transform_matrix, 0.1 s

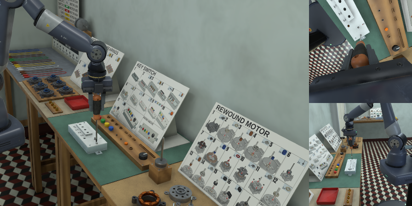R 352 -299 194, 0 0 -100, 87 -50 0, 33. Base. Camera -453 -1259 747, 71 59 -38, 66 -75 8
matrix: 0.499 0.867 0.001 0.352 0.867 -0.499 0.000 -0.299 0.001 0.001 -1.000 0.194; gripper: 0.033
base: 0.000 0.000 0.000

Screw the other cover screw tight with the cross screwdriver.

matrix: 0.044 0.999 0.001 0.352 0.999 -0.044 0.001 -0.300 0.001 0.001 -1.000 0.195; gripper: 0.000
